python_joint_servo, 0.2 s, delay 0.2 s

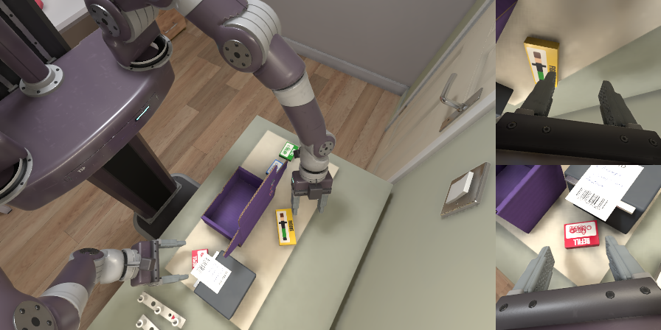R joints 18 77 21 117 -43 -66 147, 343 -134 63, 49 49 -72, 70 -71 -1, 75. L joints 9 55 53 41 54 29 -108, 555 176 78, 26 -35 -90, 79 62 -1, 63. Torso joints 861. Base. Camera 548 -83 777, -27 36 -89, 83 56 -3
right.servo_j([0.314, 1.338, 0.369, 2.048, -0.748, -1.157, 2.561])
right.gripper.move(0.075)
left.servo_j([0.150, 0.962, 0.920, 0.721, 0.945, 0.501, -1.889])
left.gripper.move(0.063)
torso.move(0.861)
base.move(0.000, 0.000, 0.000)

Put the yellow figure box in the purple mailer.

right.servo_j([0.315, 1.338, 0.369, 2.048, -0.750, -1.157, 2.560])
left.servo_j([-0.024, 1.182, 0.515, 0.811, 0.339, 0.642, -1.209])
base.move(0.000, 0.000, 0.001)
